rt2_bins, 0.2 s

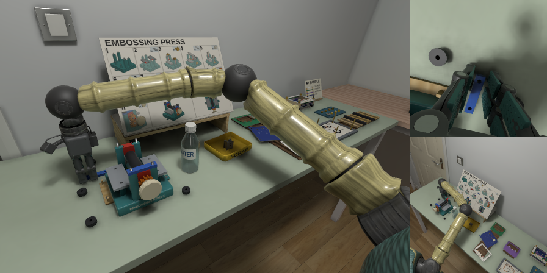R 886 -173 22, 0 0 -100, 78 -62 0, 25. Base. Camera 395 201 458, 25 -83 -49, -95 -32 5

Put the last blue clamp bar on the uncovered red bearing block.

0 120 117 127 128 128 128 199 128 128 128
